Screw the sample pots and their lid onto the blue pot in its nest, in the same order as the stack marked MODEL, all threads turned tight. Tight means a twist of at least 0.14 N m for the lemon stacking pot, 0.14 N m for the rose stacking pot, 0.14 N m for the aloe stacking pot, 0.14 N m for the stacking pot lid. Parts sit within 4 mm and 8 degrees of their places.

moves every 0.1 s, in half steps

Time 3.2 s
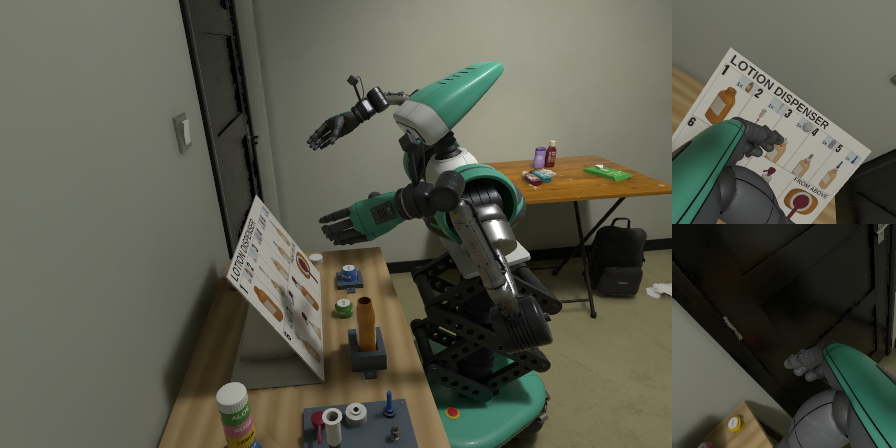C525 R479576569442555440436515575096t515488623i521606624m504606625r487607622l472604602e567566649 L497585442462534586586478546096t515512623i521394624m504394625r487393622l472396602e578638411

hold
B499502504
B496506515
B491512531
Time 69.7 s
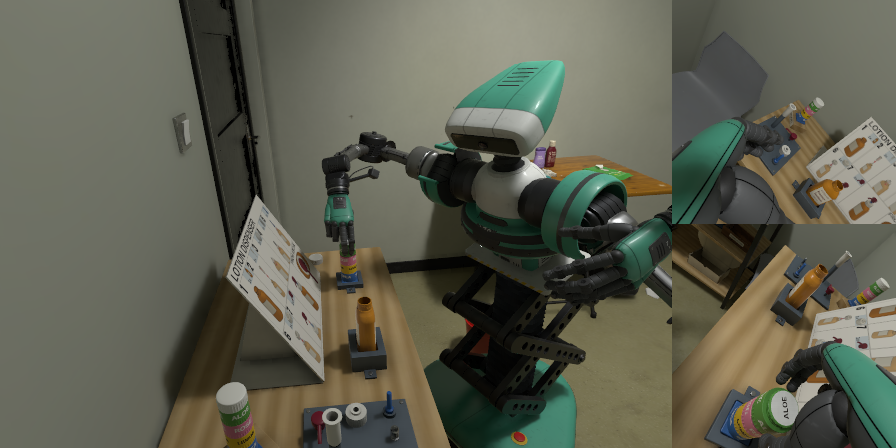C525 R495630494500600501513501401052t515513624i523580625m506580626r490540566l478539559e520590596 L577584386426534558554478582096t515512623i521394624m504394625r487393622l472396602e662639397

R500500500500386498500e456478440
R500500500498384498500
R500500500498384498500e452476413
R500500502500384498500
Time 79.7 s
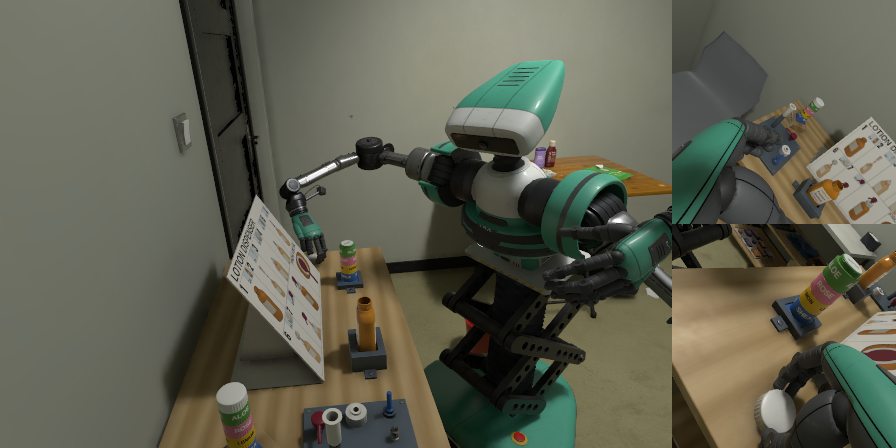C525 R469654526500600500553500415039t515518624i524571625m506573626r490541566l479539560e519595595 L577584386426534558554478582096t515512623i521394624m504394625r487393622l472396602e662639397

Rt502523495i499492498m500490496r500500497l501500497
R500496502t502524494i499489497m500489496r500500497l501500497
R500476500t502525493i499487497m500487496r500500497l501501497
R500454498500496500500r500500497l501500497
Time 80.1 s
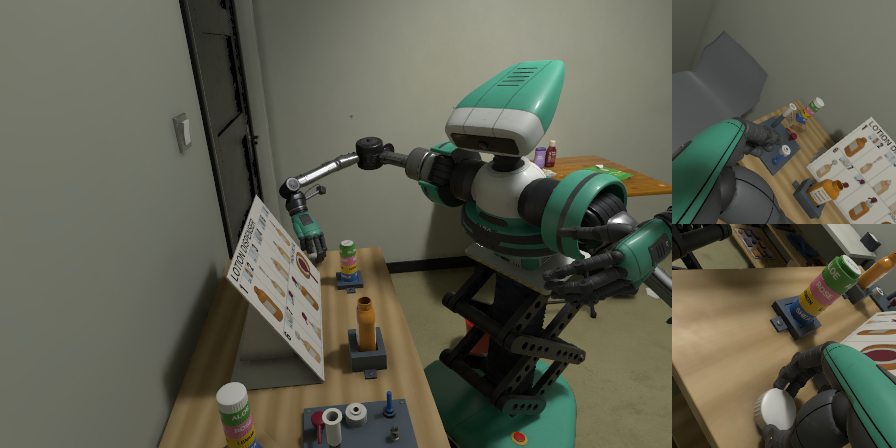C525 R469653527500600500553500415035t515522624i524571625m506572625r490541563l479540556e519595595 L577585386426534558554478582096t515512623i521394624m504394625r487393622l472396602e662639397

R505440493499470504500r500500497l500500498
R513436486500440510500r500500497l500500498
R521430471501416516500
R532426457503404521500m499487496r500501497l500501498
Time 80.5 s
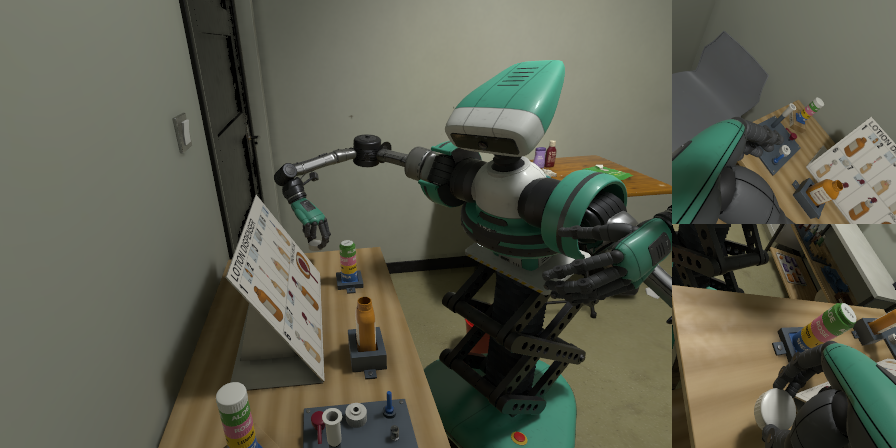C525 R471640524493600499580505440035t515522624i524571625m507572625r490540559l479540554e515591590 L577584386426534558554478582096t515512623i521394624m504394625r487393622l472396602e662639397

R540422446505398519500
R545422441509396516500e470448426
R550426435513396506500r499501499l500501499e471442410
R555434430517398497500e477440399
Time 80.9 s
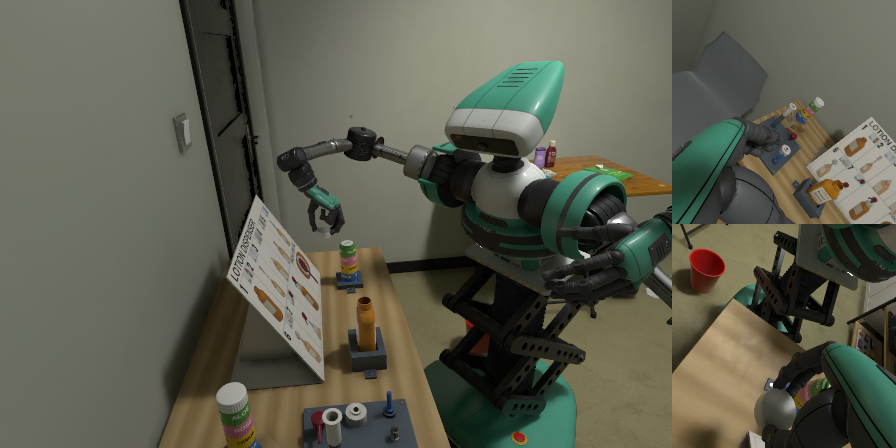C525 R480624512483598495598517510035t515522624i524571625m506572625r490542557l479541552e509581575 L577585386426534558554478582096t515512623i521394624m504394625r487393622l472396602e662639397

R558448423516398489500e496410382
R560462423515404482500r500501499e524384372
R549474437513424482500e538400387
R536486455509446483500e537434415
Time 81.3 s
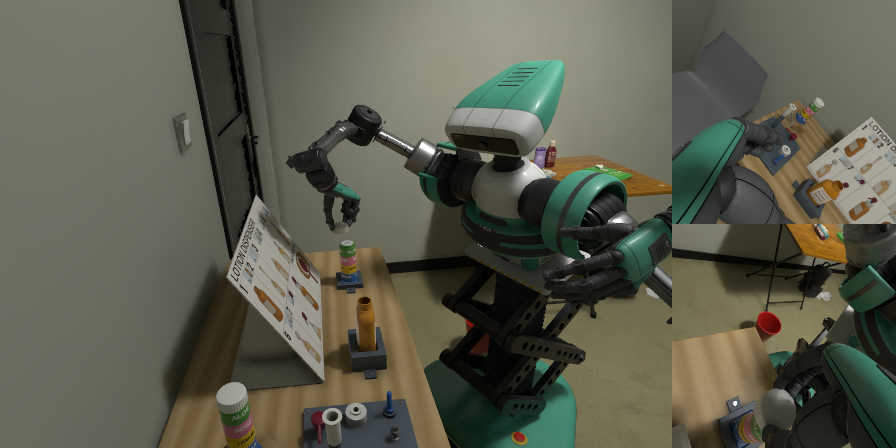C525 R492615496496600499571504570035t515522624i524571625m506572625r490543556l478542551e512561551 L577585386426534558554478582096t515512623i521394624m504394625r487393622l472396602e662639397

R518496479504472490500e522468455
hold
R500500502
hold
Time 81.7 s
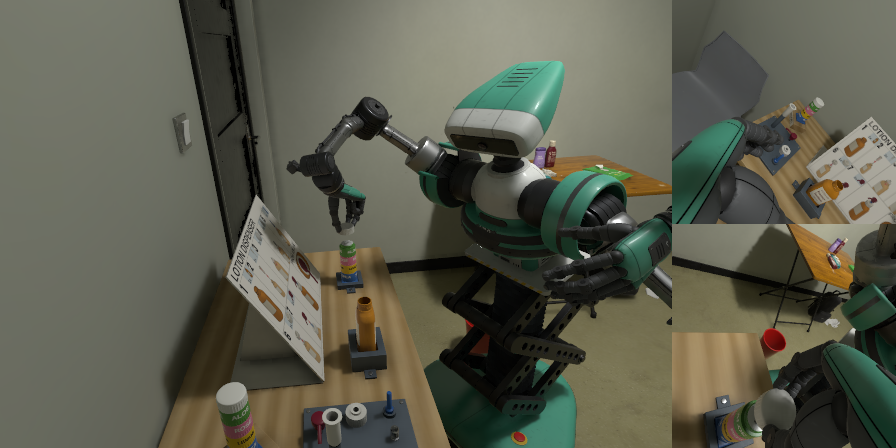C525 R495615494500600500562500578035t515522624i524571625m506572625r490543556l478542551e515557546 L577584386426534558554478582096t515512623i521394624m504394625r487393622l472396602e662639397

R500502498
R502512498
R502522500e487516504
R502528502e482524509
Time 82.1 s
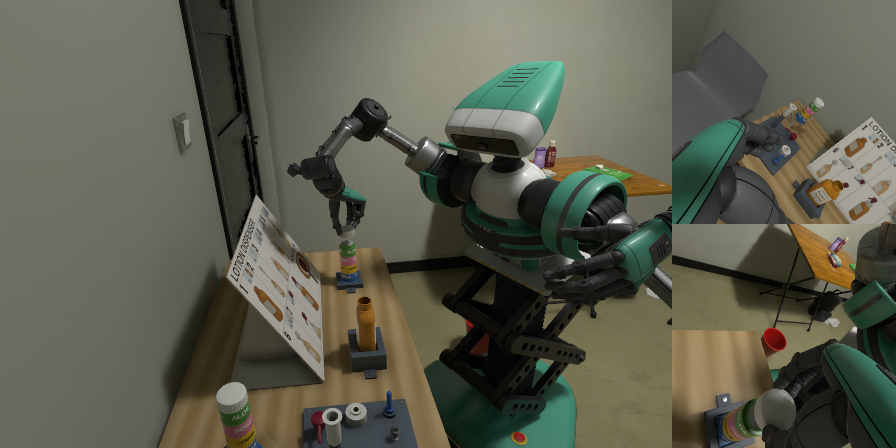C525 R495617493500600500562500578035t515522624i524571625m506572625r490543556l478541551e513559546 L577585386426534558554478582096t515512623i521394624m504394625r487393622l472396602e662639397

R502528502e479530506
R502526500e483528507
R500520500e487522506
R500512500
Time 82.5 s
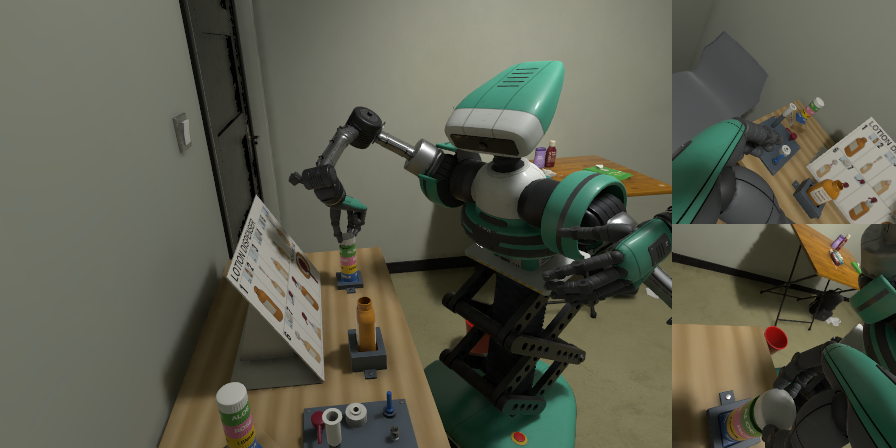C525 R495623493500600500562500578035t515522624i524571625m506572625r490543556l478542551e510564548 L577585386426534558554478582096t515512623i521394624m504394625r487393622l472396602e662639397

R500508500500502500500
R502504500500518500500
R500502500500540500500
R500500500500574500500
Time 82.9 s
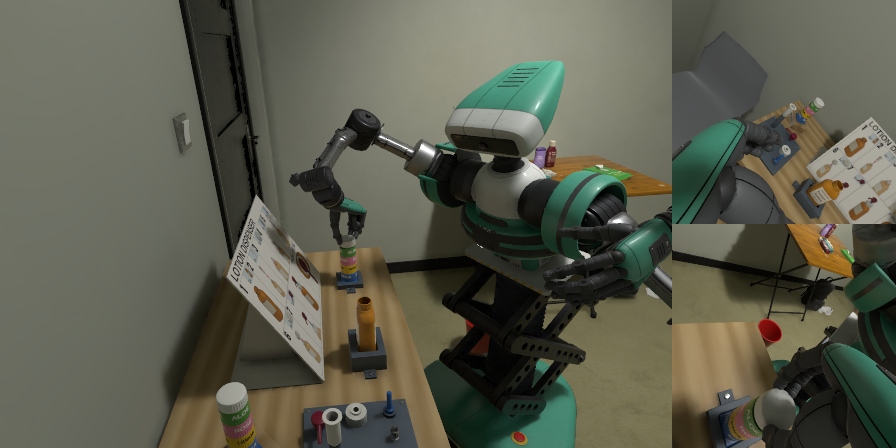C525 R495624493500600500572500569035t515522624i524571625m506572625r490543556l478542551e509565549 L577584386426534558554478582096t515512623i521394624m504394625r487393622l472396602e662639397

R502500500500600500500e487532553
R502502500500612500500e486550579
R502502500500616500500e493554590
R500502500500616500500e504554598
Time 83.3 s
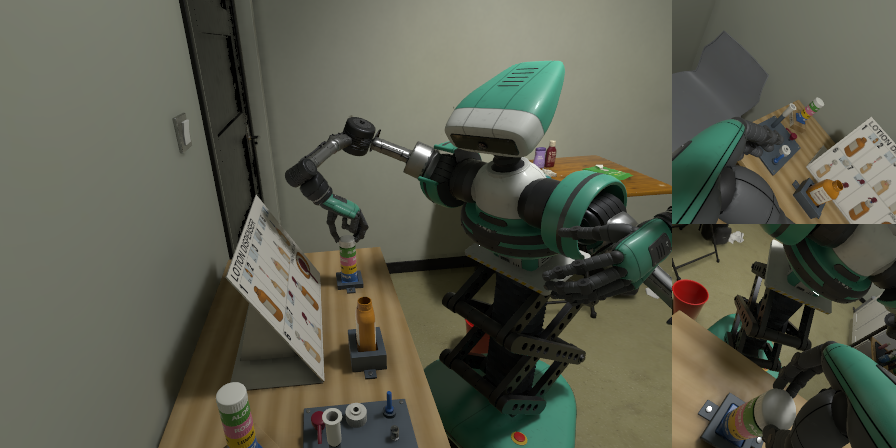C525 R495624493500600501600500500035t515522624i524571625m506572625r490543556l478541551e507574562 L577585386426534558554478581096t515512623i521394624m504394625r487393622l472396602e662639397

R500502498500616502500
R500502500498616502500
R500502500498616502500
R500502498498616500500
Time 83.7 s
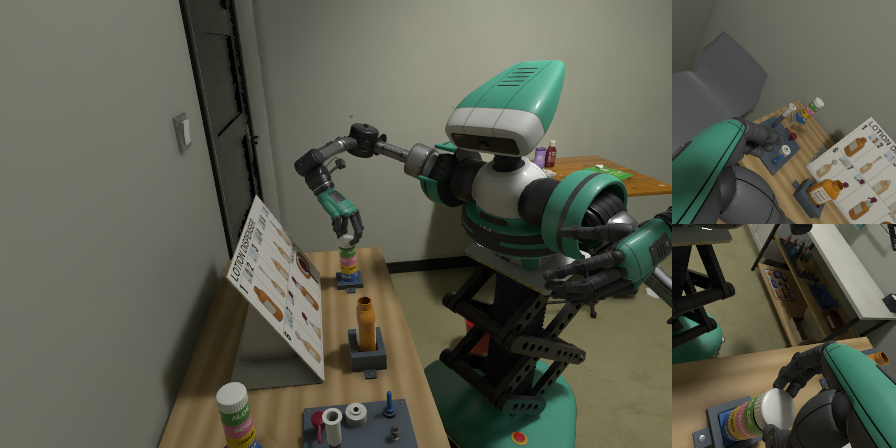C525 R495624493500600501567501426034t515522624i524571625m506572625r490543556l478541551e513581583 L577584386426534558554478581096t515512623i521394624m504394625r487393622l472396602e662639397

R500502498500616500500
R500500498500612500500
R500500498498608502500
R500500498498606502500e521524530
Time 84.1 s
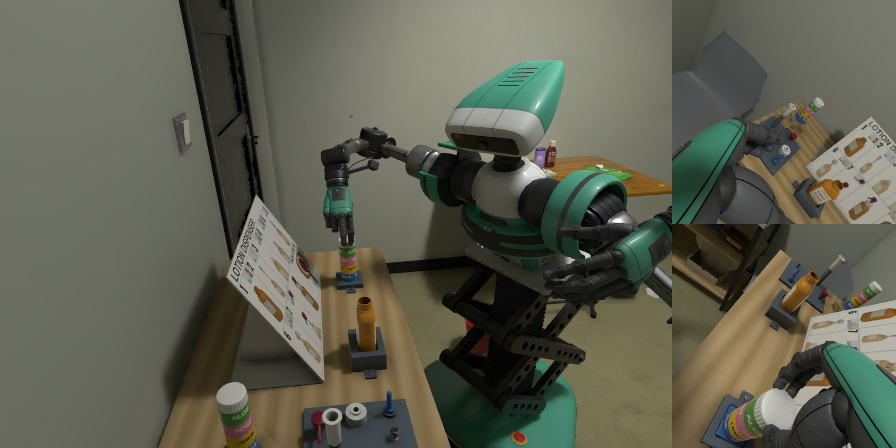C525 R495624493500600501493501400034t515522624i524571625m506572625r490543556l478541551e521587596 L577584386426534558554478581096t515512623i521394624m504394625r487393622l472396602e662639397

R500500498500606502500
R500500498500608500500
R498500498500610500500
R498500500502612502500t502525493m500488496
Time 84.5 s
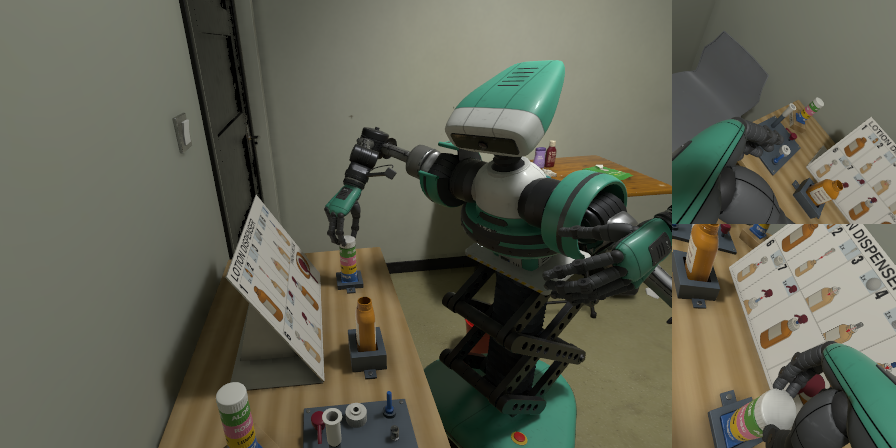C525 R495625493501600500426501433034t515522624i524571625m506572625r490543556l478541551e521585595 L577584386426534558554478582096t515512623i521394624m504394625r487393622l472396602e662639397

R498500502502614502500
R498500502502616502500
R498500502502618500500e470424389
R498500500504618501500e480426381
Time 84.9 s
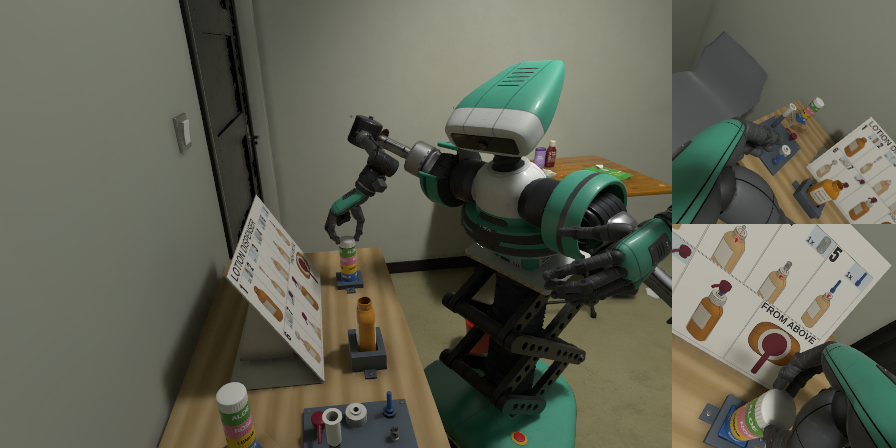C525 R495625493501600499400501509034t514522624i524571625m506572625r490543556l478541551e514572578 L577584386426534558554478582096t515512623i521394624m504394625r487393622l472396602e662639397

R498498502504618501500e487440384
R500498502504604501500t501513498i499494499m500494499
R502498502504578501500t501500500i500499500m500499500
R502500502502546500500t500499500i500501500m500501500e499490461
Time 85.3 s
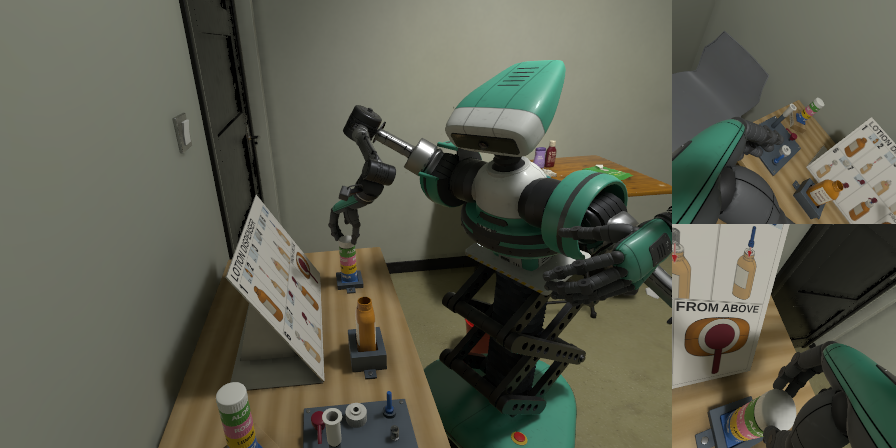C525 R495625493500600500431500572036t514521624i524571625m506573626r490543556l478542551e511564559 L577585386426534558554478582096t515512623i521394624m504394625r487393622l472396602e662639397

R500500500502520500500t500499500i500502500m500502500
R500498500t501499500i500502500m500502500
Rt501498500i500503500m500502500
Rt501496500i500505500m500504500r500500503l500499502
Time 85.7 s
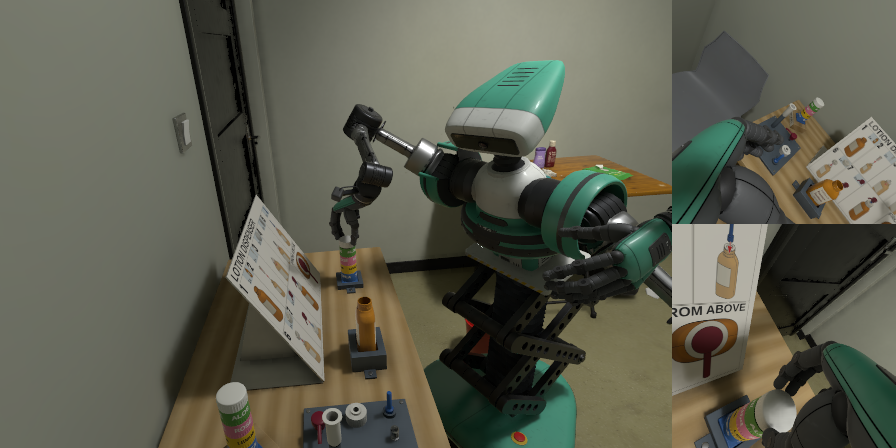C525 R495625493500600500438499578041t514519624i524574625m506575626r490543556l478541551e511563557 L577584386426534558554478582096t515512623i521394624m504394625r487393622l472396602e662639397

Rr500499504l501497503
Rr500498507l501498505
R500500500500490498500t500497500i500503500m500502499
R500500500500472498500r500501503l500499503
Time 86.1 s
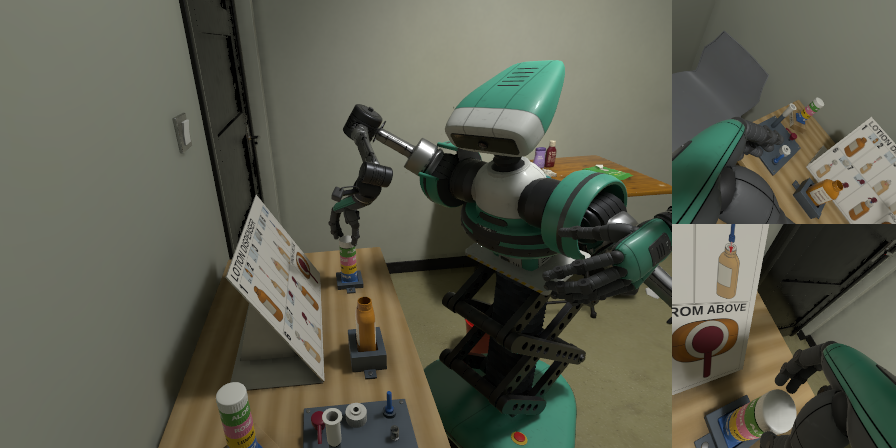C525 R495625493500600501436500576049t514515624i524578625m506579625r490541563l479539556e511563557 L577584386426534558554478582096t515512623i521394624m504394625r487393622l472396602e662639397

R500500500498442500500r500500502l500500502
R502500500498412500500m500501500r500500502l500500502
R502500500498392500500e515532600
R502498500500384500500r500499501l500500501e516558608
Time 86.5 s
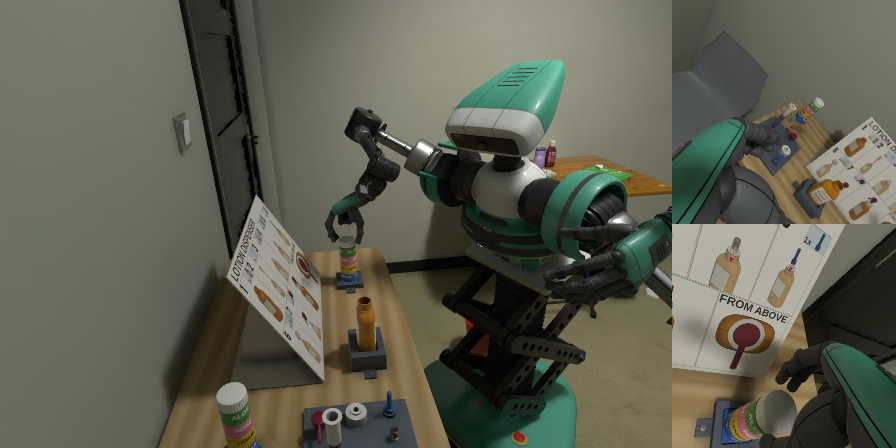C525 R495625493501600500405501530052t514513624i524580625m506580625r490541565l479539559e513567571 L577585386426534558554478581096t515512623i521394624m504394625r487393622l472396602e662639397

R502498498500384500500r500499501
R502500500498384500500
R502500500498386500500
R502500500498388500500
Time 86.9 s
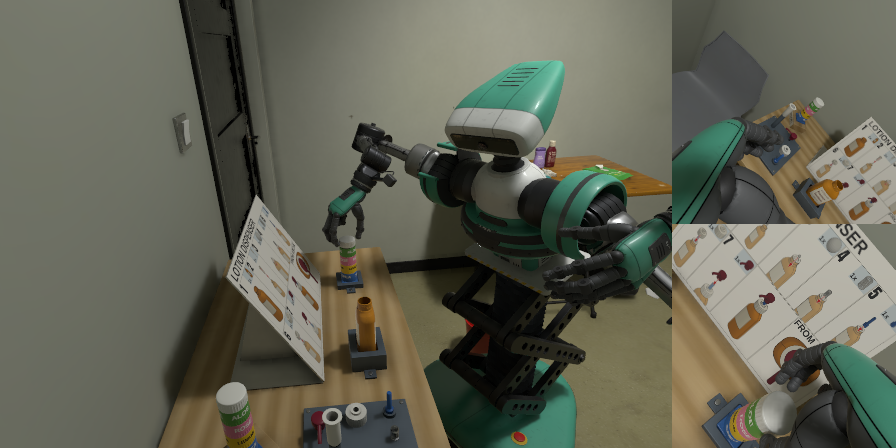C525 R495625493500600501414501450052t514513624i524580625m506580625r490540566l478539559e518584591 L577584386426534558554478581096t515512623i521394624m504394625r487393622l472396602e662639397

R500500500498390500500
R498500500498392498500
R498500500498394498500
R500500500498392498500e487496483
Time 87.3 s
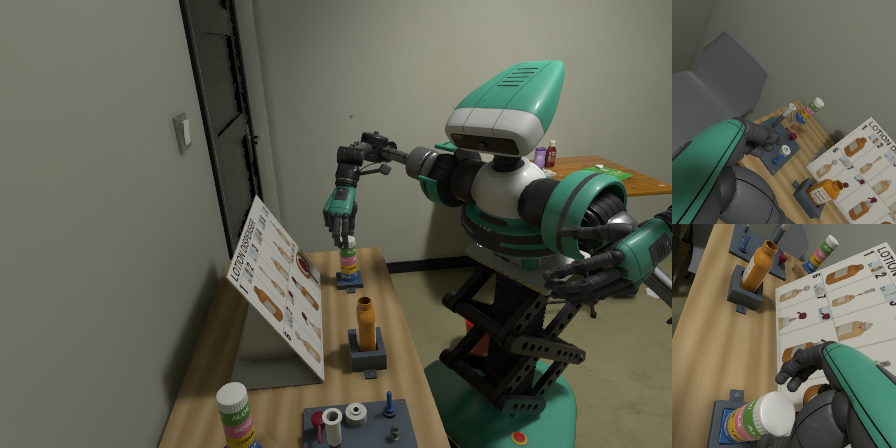C525 R495625493500600501474501403052t514513624i524580625m506580625r490540566l478539559e521591597 L577584386426534558554478582096t515512623i521394624m504394625r487393622l472396602e662639397

R500500502498390498500
R500500502500386498500
R500502500500384498500e453476429
R500500500500384498500
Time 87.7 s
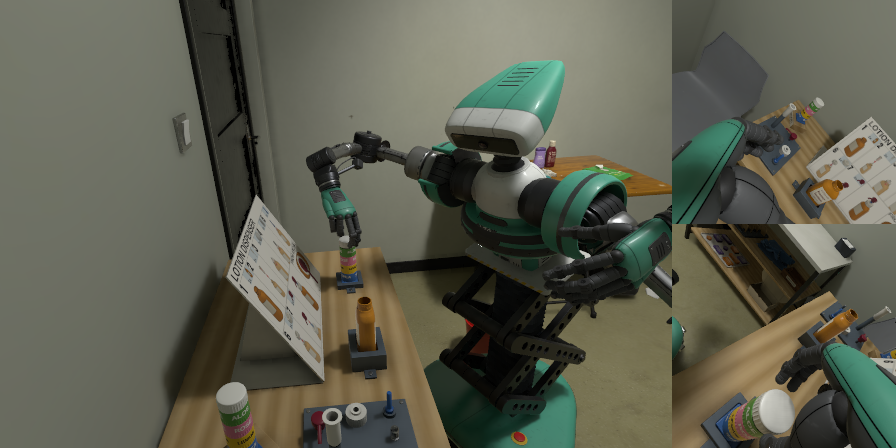C525 R495625493500600501552501415052t514513624i524580625m506580625r490540566l478539559e514587587 L577584386426534558554478582096t515512623i521394624m504394625r487393622l472396602e662639397

R500498500500384498500
R500500500500382498500e462484402
R500500500500382500500
R500500502500384500500e475478408
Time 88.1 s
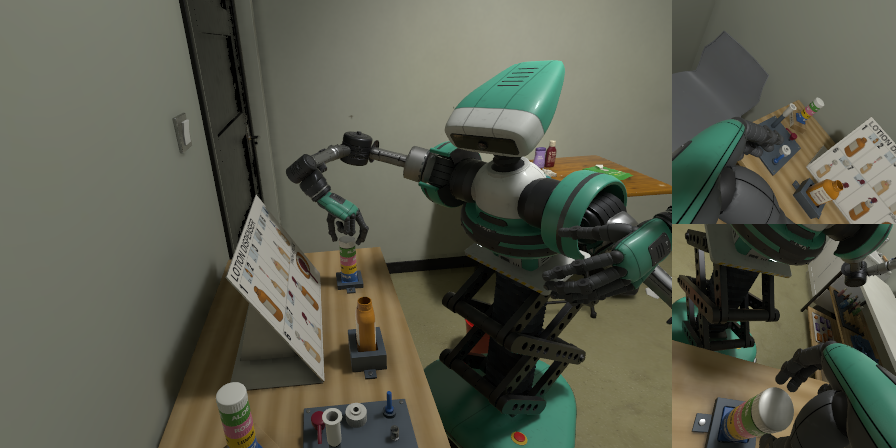C525 R495625493500600500598500482052t514513624i524580625m506580625r490540566l478539559e505584568 L577584386426534558554478582096t515512623i521394624m504394625r487393622l472396602e662639397

R500500502502384500500t501501500
R500498500502382500500t501506500i499497500m500498500r500500499e502450419 Le500502500
R500498500502388500500t500503500r500501500e520416428
R498496502502414500500t500507500i500492500m500492500r500500501e529416448
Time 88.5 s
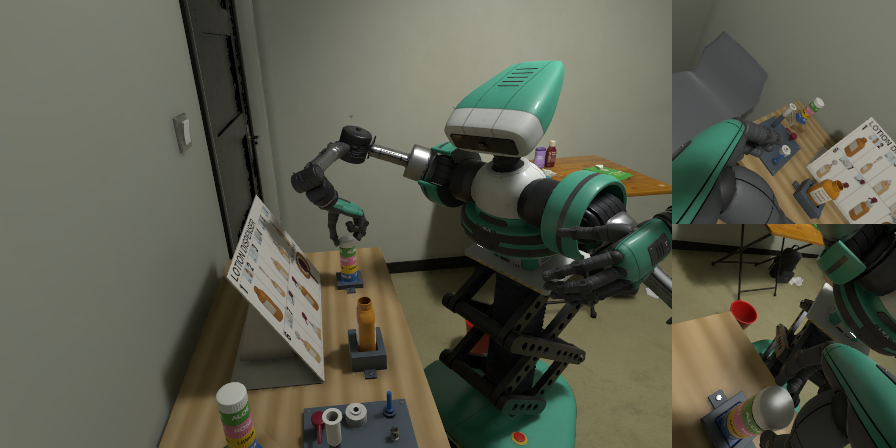C525 R495625493501600499580500560047t515517624i523578625m506579625r490540566l478539559e505574552 L577585386426534558554478582096t515512623i521394624m504394625r487393622l472396602e662639397

R499498504502442500500t500504500i500495500m500490500r500500501e521450471
R499500504500472500500i500495500m500496500
R498500502500490502500t500499500i500499500m500499500
Rt500510498i500495499m500497499r500500498l501501499
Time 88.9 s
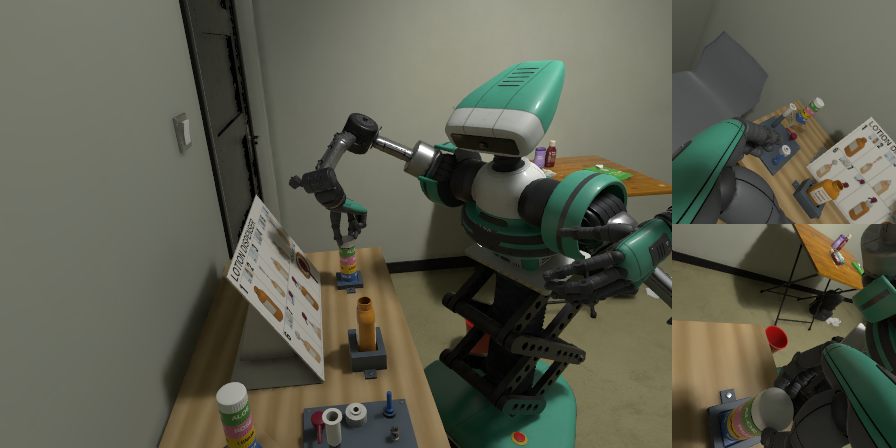C525 R495625494500600500562500579039t515519624i524573625m506572625r490540566l478539559e508568549 L577584386426534558554478582096t515512623i521394624m504394625r487393622l472396602e662639397

Rt501520496i499491498m500492498r500500497l501501498
R500500500500506500500t502526493i499488497m499489496r500500497l501500497
R500500500500526500500r500500497l501500497e501498504
R500500500500554500500t502525493i498486497m500487496r500500497
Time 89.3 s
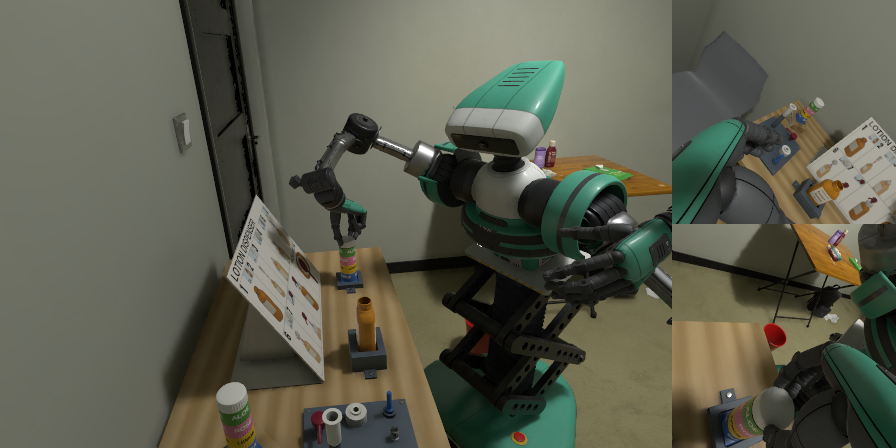C525 R495625493500600500567500574035t514522624i524572625m506571625r490540563l479539556e508568549 L577585386426534558554478582096t515512623i521394624m504394625r487393622l472396602e662639397

R500500500500584500500i498486497r500500497l500500498e501504533
R502500500500604500500t503524493r500500497l500500498e496522558
R500500500500614502500e494540580
R500502500500616500500t504525493m499488496r500501497l500501498e498550593
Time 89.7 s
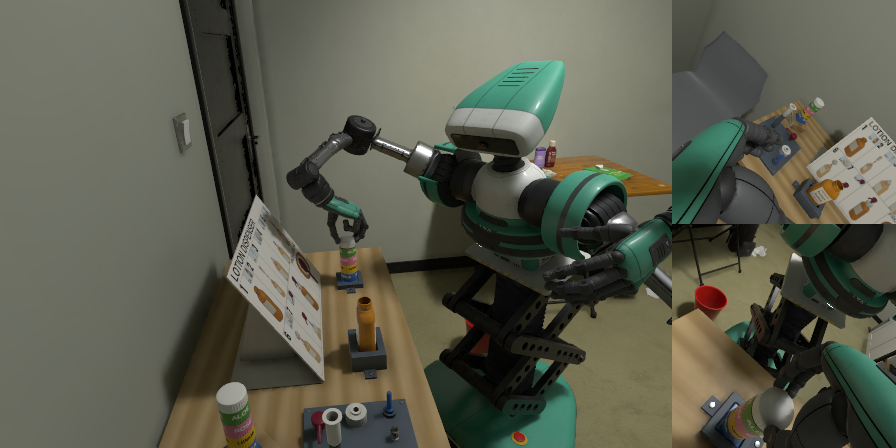C525 R495625493499600501599500515035t514522624i524572625m507571625r491540560l479539554e507572559 L577585386426534558554478581096t515512623i521394624m504394625r487393622l472396602e662639397

R500502500500618500500e509550601
R502500500500618502500
R502500500498616502500r499501499l500501499
R500502498498616502500
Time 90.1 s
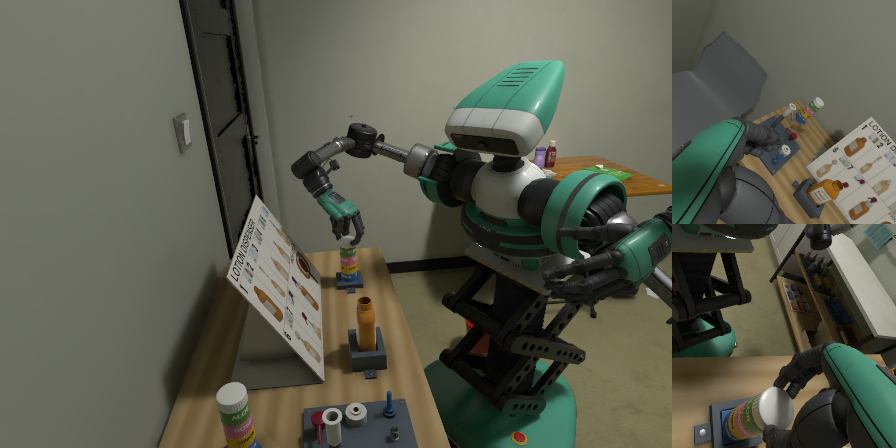C525 R495625493500600501577501436035t515522624i524572625m506571625r490541557l479541552e511580580 L577585386426534558554478581096t515512623i521394624m504394625r487393622l472396602e662639397

R500502498498616500500
R502500498500614500500r500501499l500501499
R502500498500610502500
R502500498500608502500
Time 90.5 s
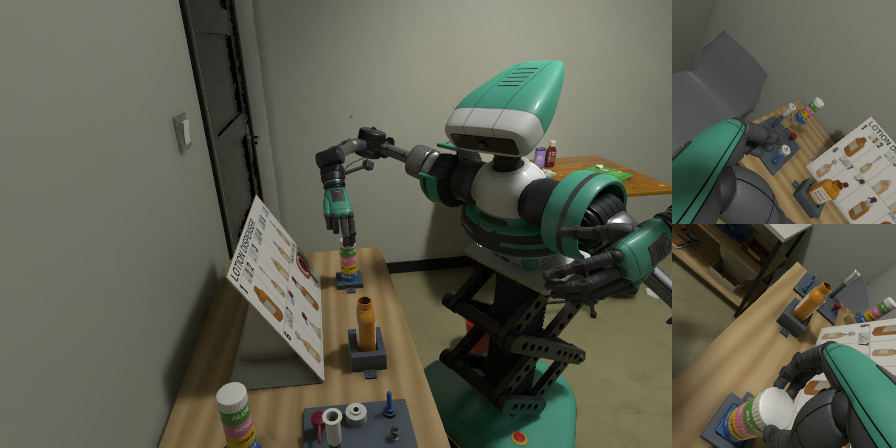C525 R495625493500600501506501400035t515522624i524572625m506571625r490542556l478542551e520587594 L577584386426534558554478581096t515512623i521394624m504394625r487393622l472396602e662639397

R502500498500606502500e516522525
R500500498500606502500
R498502500500608502500
R498500500502610502500
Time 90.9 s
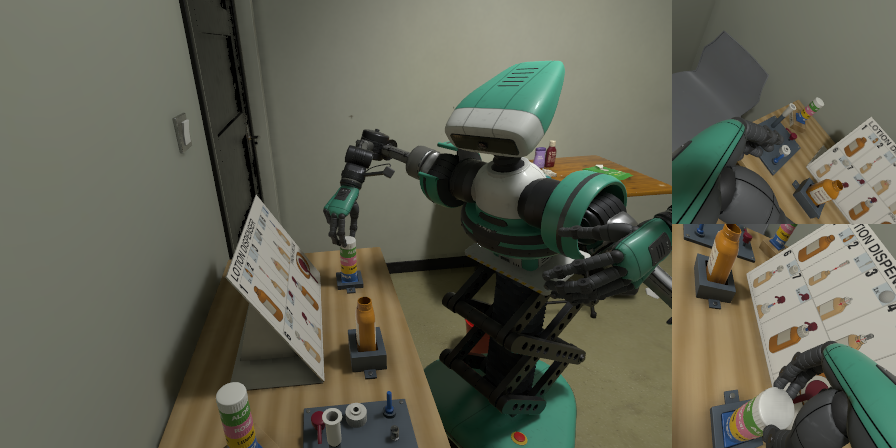C525 R495625493501600500435501424035t515522624i524572625m506571625r490542556l478542551e521588596 L577584386426534558554478582096t515512623i521394624m504394625r487393622l472396602e662639397

R500500500502612502500
R498500500502614502500e464428417
R498500500504616503500
R498500502504616503500e471426387
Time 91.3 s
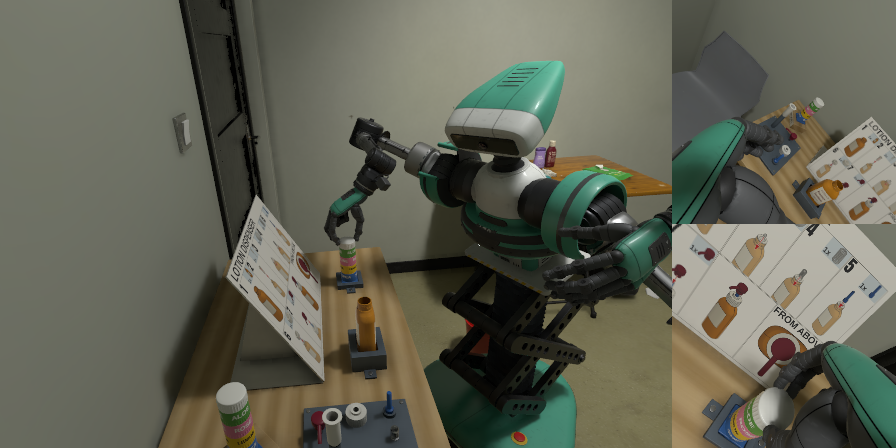C525 R495625493501600499400501495035t515522624i524572625m506571625r490542556l478542551e514575581 L577584386426534558554478582096t515512623i521394624m504394625r487393622l472396602e662639397

R500500502504608503500e484432392
R500500502504600501500
R500500502504588501500e493468420
R498500502502574500500
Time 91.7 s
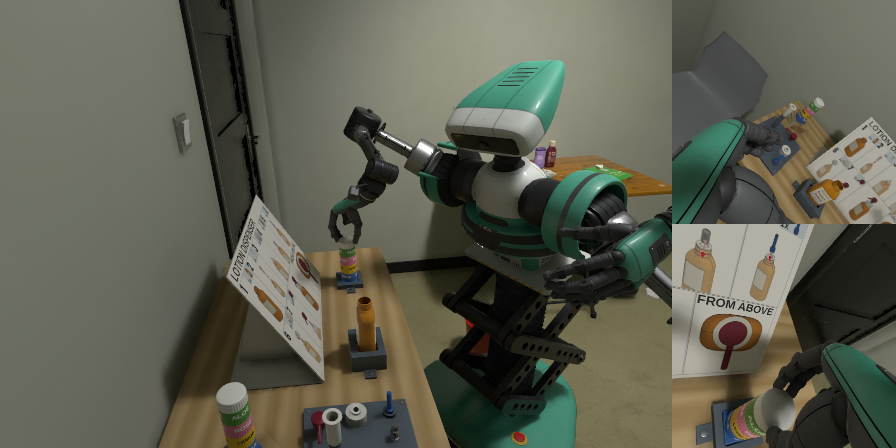C525 R495625493500600499421501562034t510522624i524571625m506572625r490542556l478542551e511565562 L577585386426534558554478582096t515512623i521394624m504394625r487393622l472396602e662639397

R500498502502550500500t509524493r500501499
R500498502502524500500t512524494i498488497
hold
Rt514523494i498490497
